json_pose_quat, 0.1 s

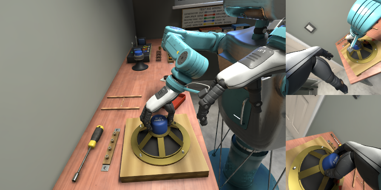R 517 146 945, 0 -2 -100, 100 7 0, 46, tips 15 16 124, 21 78 125, 4 77 125. L 390 291 1090, 0 0 -100, -100 0 0, 96, tips 15 12 123, 21 -106 124, 4 -106 125. Base. Camera 575 529 1310, -3 -85 -53, -99 10 -10
{"right": {"position": [0.517, 0.146, 0.945], "rotation": [0.007, 0.684, 0.730, -0.008], "gripper": 0.046, "thumb": [0.015, 0.016, 0.124], "index": [0.021, 0.078, 0.125], "middle": [0.004, 0.077, 0.125]}, "left": {"position": [0.390, 0.291, 1.090], "rotation": [0.000, -0.707, 0.707, 0.000], "gripper": 0.096, "thumb": [0.015, 0.012, 0.123], "index": [0.021, -0.106, 0.124], "middle": [0.004, -0.106, 0.125]}, "base": [0.000, 0.000, 0.000]}

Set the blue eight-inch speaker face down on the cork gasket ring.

{"right": {"position": [0.519, 0.144, 0.944], "rotation": [0.005, 0.682, 0.731, -0.010], "gripper": 0.031, "thumb": [0.017, 0.057, 0.110], "index": [0.020, 0.049, 0.118], "middle": [0.005, 0.060, 0.120]}}
